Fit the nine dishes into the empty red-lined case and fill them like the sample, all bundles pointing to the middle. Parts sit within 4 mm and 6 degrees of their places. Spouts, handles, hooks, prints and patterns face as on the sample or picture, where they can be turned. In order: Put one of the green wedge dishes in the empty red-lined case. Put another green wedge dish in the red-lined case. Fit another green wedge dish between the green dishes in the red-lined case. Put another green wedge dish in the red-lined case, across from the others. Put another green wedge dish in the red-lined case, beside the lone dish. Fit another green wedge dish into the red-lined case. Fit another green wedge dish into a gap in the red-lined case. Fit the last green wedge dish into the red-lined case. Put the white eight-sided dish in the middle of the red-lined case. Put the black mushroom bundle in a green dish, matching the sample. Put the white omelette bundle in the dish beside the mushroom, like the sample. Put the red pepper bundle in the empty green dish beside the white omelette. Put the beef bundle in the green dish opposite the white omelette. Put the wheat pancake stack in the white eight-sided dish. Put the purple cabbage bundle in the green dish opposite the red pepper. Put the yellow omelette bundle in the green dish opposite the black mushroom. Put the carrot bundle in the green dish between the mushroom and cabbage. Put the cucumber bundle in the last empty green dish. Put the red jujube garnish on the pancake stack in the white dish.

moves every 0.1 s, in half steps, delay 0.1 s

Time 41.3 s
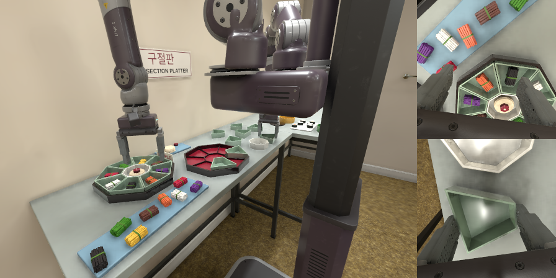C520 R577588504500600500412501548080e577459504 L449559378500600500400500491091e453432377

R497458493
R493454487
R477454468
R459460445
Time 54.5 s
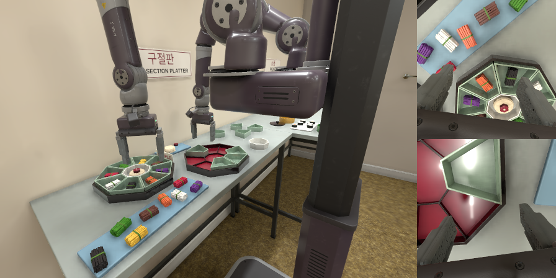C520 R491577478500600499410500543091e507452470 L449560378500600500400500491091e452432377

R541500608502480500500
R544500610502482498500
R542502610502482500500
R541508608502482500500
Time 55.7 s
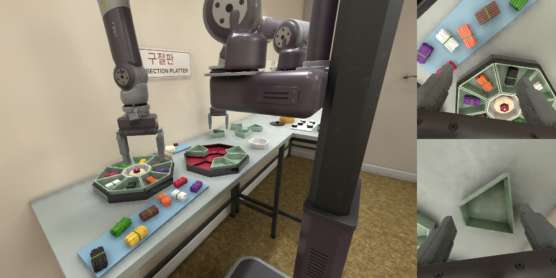C520 R510582532500600500401500512091e530465500 L449559378500600500400500491091e452432377

hold
hold
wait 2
R499498496
hold
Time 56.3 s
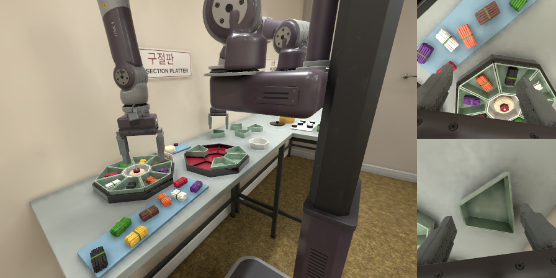C520 R510582532500600500401500512091e530465500 L449559378500600500400500491091e452432377

hold
hold
R502510498
R502524498
R500528498
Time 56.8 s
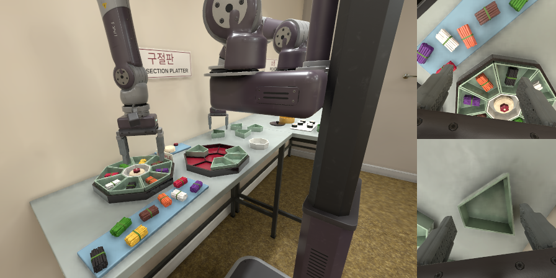C520 R510584531500600500401500512091e529468500 L449559378500600500400500491091e452432377

R502524498
R502512500
hold
hold
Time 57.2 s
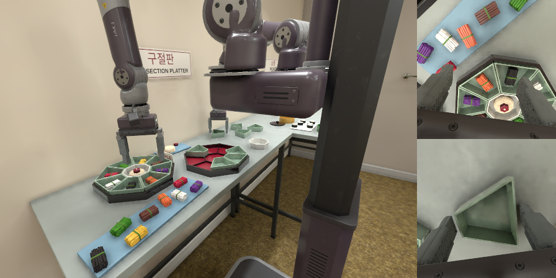C520 R510588531500600500401500512091e529471500 L449559378500600500400500491091e452432377

R502498498500500500485
hold
hold
hold
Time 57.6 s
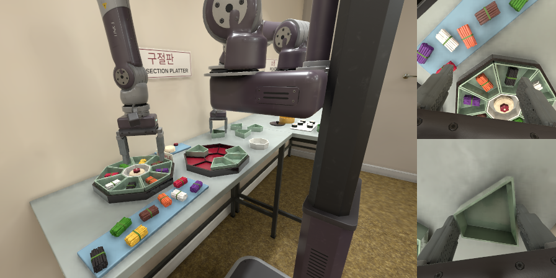C520 R510588531500600500401500512080e529471500 L449559378500600500400500491091e452432377

R500494500
R500482500500500500494
R502468498
R500458492
R497452486500498500500
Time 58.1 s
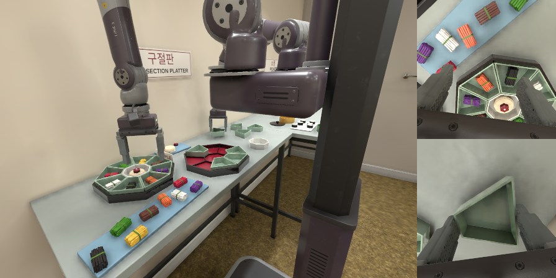C520 R510584531500600500401500512080e529465500 L449559378500600500400500491091e452432377

R489454465500496500500
R482458440500494500500
R475466415498490498500
R468474396498488500500
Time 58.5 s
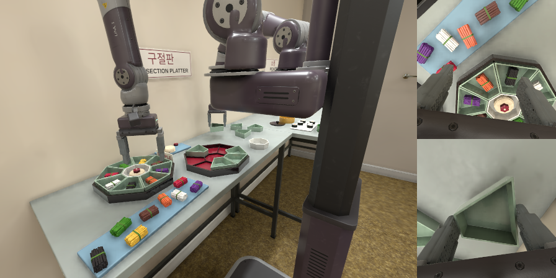C520 R506574522500600501400500509080e525454493 L449559378500600499400500491091e452432377

R466486388500488500500
R466496386498488500500
R466500386498488500500
R466500386498488500500
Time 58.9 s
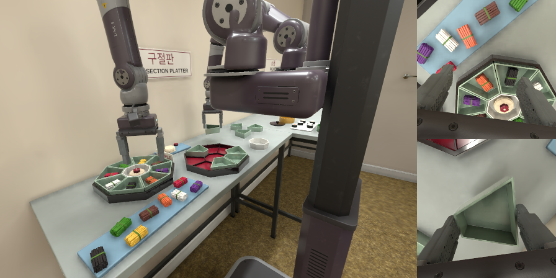C520 R499572498500600501400500499080e515448480 L449559378500600500400500491091e452432377

R466498388498488500500
R468500388498488500500
R468504386498488500500
R466506386498488500500
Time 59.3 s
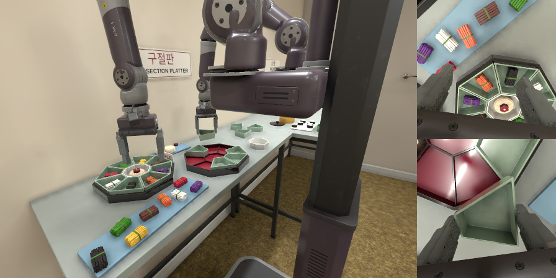C520 R491572473501600501400501490080e506447463 L449559378500600500400500491091e452432377

R468508388498488500500e460508418 Le502500500
R469510394498490502500
R474512409498490502500
R480510427498492500500
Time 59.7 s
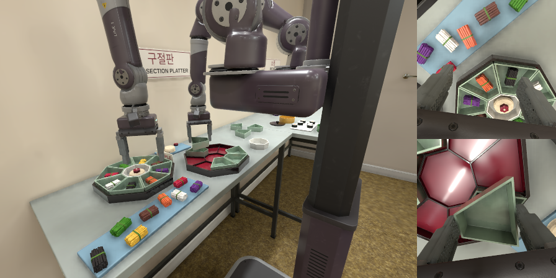C520 R484574450500600501402500482080e500449445 L449560378500600500400500491091e453432377

R486506450498494500500
R492506471
R497502486
hold
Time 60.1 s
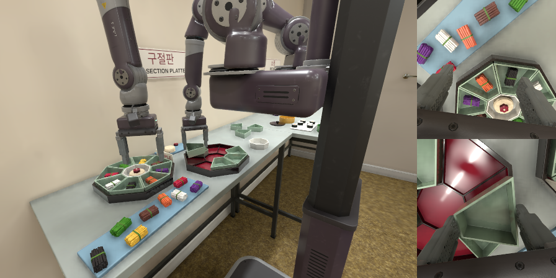C520 R481576441500600500402500478080e498451439 L449560378500600500400500491091e453432377

hold
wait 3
R502498502
hold
R504498501
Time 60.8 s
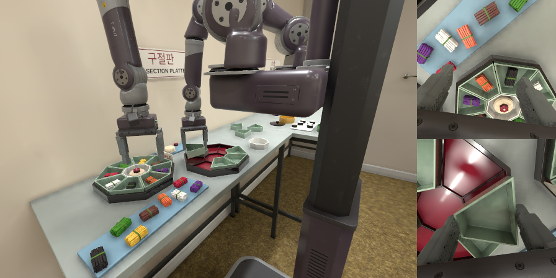C520 R481576441500600500402500478080e498451439 L449560378500600500400500491091e453432377

hold
R502498502
R502500502
R502508502
R502516502
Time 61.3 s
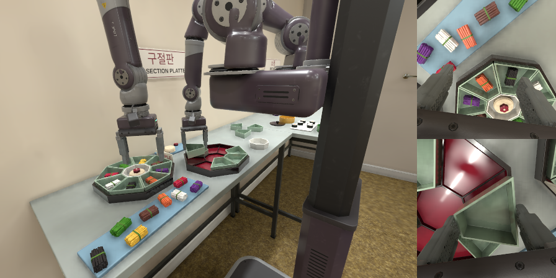C520 R481577441500600500402500478080e498452439 L449560378500600500400500491091e453432377

R502526500
R502532500
R502528500
R502522500
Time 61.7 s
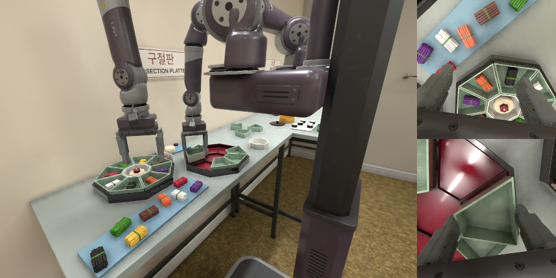C520 R481583441501600500402501478080e497458440 L449560378500600500400500491091e453432377

R504514501
R502508502
hold
hold
